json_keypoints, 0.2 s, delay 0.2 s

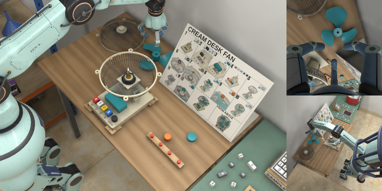R 656 -66 155, 0 0 -100, 46 -89 0, 53, tips 0 -35 136, 30 17 136, -30 17 136. Base. Camera -75 -794 1168, 39 43 -81, 74 -67 0
{"arm": {"points": [656.2, -66.4, 274.9, 639.0, -33.6, 155.0, 672.7, -98.8, 154.8], "thumb": [0.0, -34.7, 135.9], "index": [30.1, 17.0, 136.0], "middle": [-30.3, 17.0, 135.9]}, "base": [0.0, 0.0, 0.000]}

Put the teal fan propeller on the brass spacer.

{"arm": {"points": [677.5, -58.3, 189.5, 660.1, -26.1, 69.4, 696.4, -90.4, 69.6], "thumb": [0.0, -34.8, 135.8], "index": [30.4, 17.1, 136.1], "middle": [-30.8, 17.3, 135.9]}, "base": [0.0, -0.1, 0.000]}
